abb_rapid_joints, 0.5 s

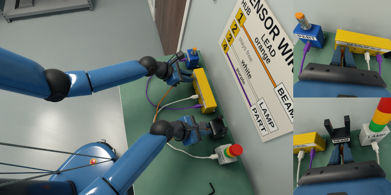R joints -28 20 58 134 41 61, 662 -19 59, 80 -10 -59, -12 -99 0, 14. L joints 4 18 62 24 -30 151, 703 214 59, 79 -15 -60, -18 -98 1, 14. Torso joints 802. Base. Camera 395 -128 777, 13 40 -91, 94 -35 -2
T_ROB_R: MoveAbsJ [-28.3,20.0,58.5,133.9,40.6,61.0], vmax, fine, tool0;
T_ROB_R: g_MoveTo 14.4;
T_ROB_L: MoveAbsJ [4.0,17.9,61.9,24.0,-29.8,150.7], vmax, fine, tool0;
T_ROB_L: g_MoveTo 14.3;
Set_torso [802.3];
Set_base [0.0,0.0,0.0];

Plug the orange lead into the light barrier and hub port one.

T_ROB_R: MoveAbsJ [-27.1,23.2,53.1,131.8,37.9,63.0], vmax, fine, tool0;
T_ROB_R: g_MoveTo 0.3;
T_ROB_L: MoveAbsJ [3.5,21.4,56.1,25.3,-26.9,149.3], vmax, fine, tool0;
T_ROB_L: g_MoveTo 0.3;
Set_base [0.3,0.0,0.0];
